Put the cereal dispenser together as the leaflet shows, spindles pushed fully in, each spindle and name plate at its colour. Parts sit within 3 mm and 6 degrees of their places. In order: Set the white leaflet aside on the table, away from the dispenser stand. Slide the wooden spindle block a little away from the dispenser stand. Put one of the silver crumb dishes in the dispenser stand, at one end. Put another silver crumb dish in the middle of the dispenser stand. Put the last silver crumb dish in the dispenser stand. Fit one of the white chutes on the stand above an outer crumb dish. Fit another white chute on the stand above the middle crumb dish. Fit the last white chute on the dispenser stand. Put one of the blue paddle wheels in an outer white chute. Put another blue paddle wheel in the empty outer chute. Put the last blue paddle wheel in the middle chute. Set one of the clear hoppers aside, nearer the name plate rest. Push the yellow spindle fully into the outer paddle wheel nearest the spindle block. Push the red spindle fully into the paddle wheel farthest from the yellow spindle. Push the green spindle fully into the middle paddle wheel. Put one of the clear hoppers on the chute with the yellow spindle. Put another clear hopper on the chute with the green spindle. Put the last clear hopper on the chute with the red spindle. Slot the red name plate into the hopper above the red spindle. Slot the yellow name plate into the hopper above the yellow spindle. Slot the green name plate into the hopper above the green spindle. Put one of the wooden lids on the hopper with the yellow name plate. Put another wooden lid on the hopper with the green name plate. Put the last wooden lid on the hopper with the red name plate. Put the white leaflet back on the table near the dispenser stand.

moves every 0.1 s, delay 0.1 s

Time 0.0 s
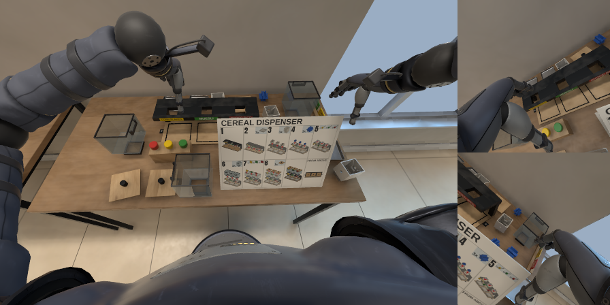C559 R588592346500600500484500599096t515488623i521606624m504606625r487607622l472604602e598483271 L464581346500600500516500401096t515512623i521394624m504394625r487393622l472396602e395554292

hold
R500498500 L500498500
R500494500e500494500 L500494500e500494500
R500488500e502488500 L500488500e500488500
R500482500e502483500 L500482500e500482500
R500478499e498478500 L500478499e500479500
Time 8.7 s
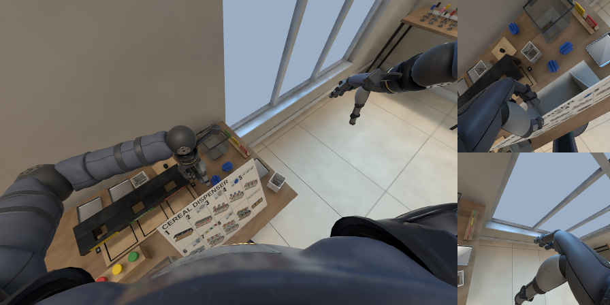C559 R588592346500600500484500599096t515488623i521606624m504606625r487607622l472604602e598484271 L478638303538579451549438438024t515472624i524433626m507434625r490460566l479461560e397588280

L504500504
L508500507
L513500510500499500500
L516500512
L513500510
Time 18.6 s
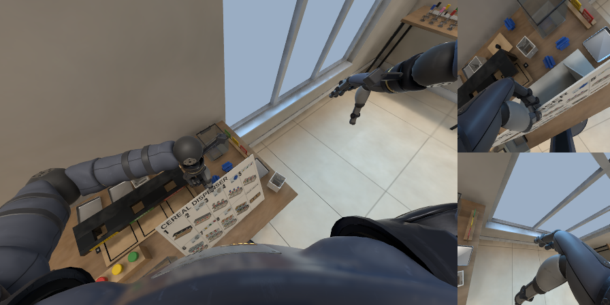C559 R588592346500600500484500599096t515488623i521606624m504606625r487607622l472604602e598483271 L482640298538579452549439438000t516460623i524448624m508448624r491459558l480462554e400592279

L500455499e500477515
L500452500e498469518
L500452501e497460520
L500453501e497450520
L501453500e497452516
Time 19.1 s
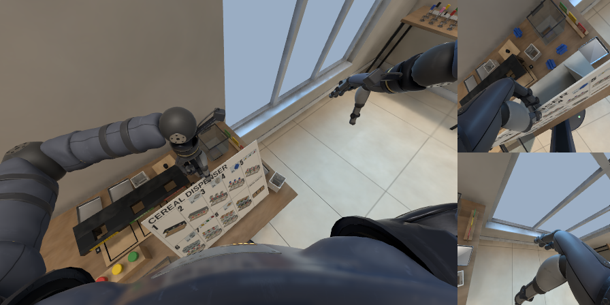C559 R588592346500600500484500599096t515488623i521606624m504606625r487607622l472604602e598483271 L482616298538579452549439437000t516460623i524448624m508448624r491459558l480462554e398577288

L500454499e498457511
L500457499e500459508
L500464500e500469505
L500471500e499475502
Re500500500 L500479500e499479501
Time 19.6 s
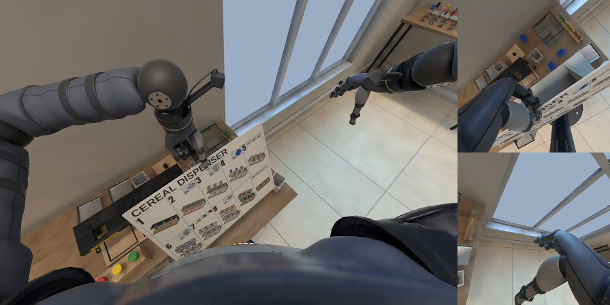C559 R588592346500600500484500599096t515488623i521606624m504606625r487607622l472604602e598484271 L482593298538579452549439438000t516460623i524448624m508448624r491459558l480462554e398554294

L500486501e498483500
L499493500e499492500
Le499497500
hold
L500499500
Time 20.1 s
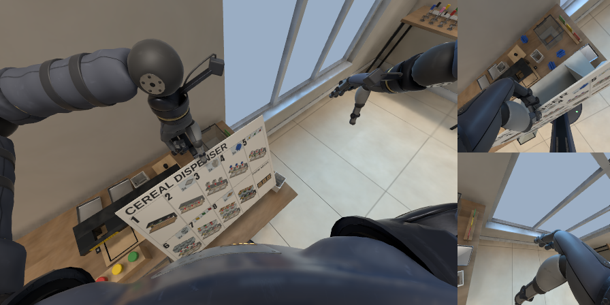C559 R588592346500600500484500599096t515488623i521606624m504606625r487607622l472604602e598483271 L482588298538579452549439438000t516460623i524448624m508448624r491459558l480462554e398547294

B499500500
B490500500
B476500500
B467500500
B468500500
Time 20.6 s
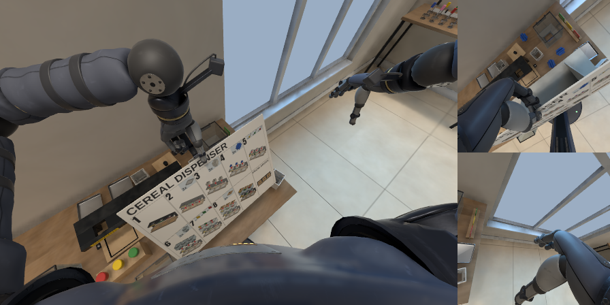C559 R588593345500600499484501599096t515488623i521606624m504606625r487607622l472604602e598483270 L482589297538579451548438438000t516460623i524448624m508448624r491459558l480462554e397547293

B479500499
hold
hold
hold
hold
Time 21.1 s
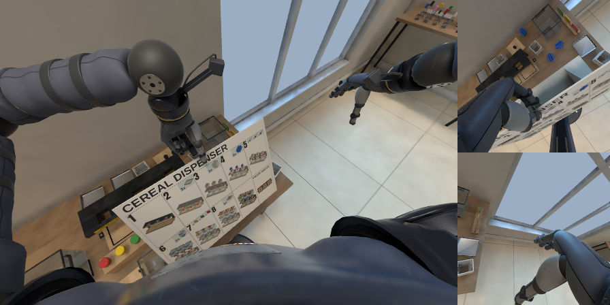C559 R588592346500600500484500599096t515488623i521606624m504606625r487607622l472604602e599484271 L482588298538579452549439438000t516460623i524448624m508448624r491459558l480462554e397547294

hold
hold
hold
hold
hold
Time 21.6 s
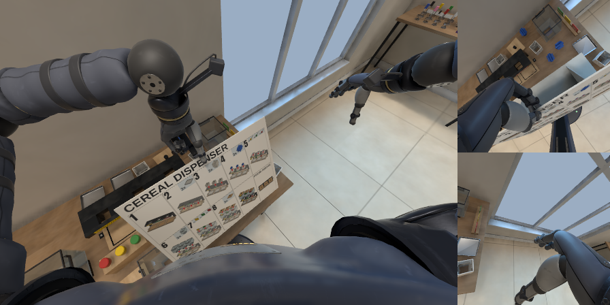C559 R588592346500600500484500599096t515488623i521606624m504606625r487607622l472604602e598484273 L482588298538579452548439437000t516460623i524448624m508448624r491459558l480462554e397547296

hold
L496499498499501499500
L491498493499502499500
L483498490499504498500
L476499489498506498500
